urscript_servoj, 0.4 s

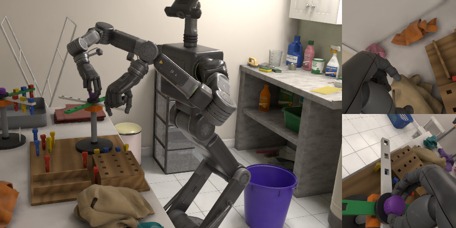R joints 116 46 -113 99 138 -61 -59, 422 -127 1067, -1 0 -100, -14 99 0, 26, tips 14 26 124, 24 67 125, 6 68 125, -10 40 58, -21 40 53. L joints 72 56 -40 107 63 -96 36, 498 312 1123, -1 0 -100, -100 0 1, 29, tips 15 -16 124, 16 -77 126, 7 -44 74, -10 -40 66, -21 -39 60. Torso joints 318. Base. Camera 1043 1523 1542, -51 -81 -30, -85 52 4
servoj([2.0314, 0.7943, -1.9726, 1.7306, 2.4094, -1.0629, -1.0285]) # right
rq_move(186) # right
set_thumb([0.014, 0.026, 0.124]) # right
set_index([0.024, 0.067, 0.125]) # right
set_middle([0.006, 0.068, 0.125]) # right
set_ring([-0.010, 0.040, 0.058]) # right
set_little([-0.021, 0.040, 0.053]) # right
servoj([1.2497, 0.9837, -0.6989, 1.8678, 1.1008, -1.6832, 0.6262]) # left
rq_move(177) # left
set_thumb([0.015, -0.016, 0.124]) # left
set_index([0.016, -0.077, 0.126]) # left
set_middle([0.007, -0.044, 0.074]) # left
set_ring([-0.010, -0.040, 0.066]) # left
set_little([-0.021, -0.039, 0.060]) # left
set_torso([0.318])
set_base([0.000, 0.000, 0.0000])

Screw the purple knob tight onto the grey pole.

servoj([2.3820, 0.7950, -2.3464, 2.0371, 2.0424, -0.5753, -0.0830]) # right
rq_move(225) # right
set_thumb([0.018, 0.045, 0.119]) # right
set_index([0.023, 0.059, 0.123]) # right
set_middle([0.006, 0.059, 0.122]) # right
set_ring([-0.010, 0.041, 0.057]) # right
set_little([-0.021, 0.040, 0.052]) # right
servoj([1.2497, 0.9822, -0.7004, 1.8652, 1.0994, -1.6828, 0.6251]) # left
set_little([-0.021, -0.039, 0.059]) # left
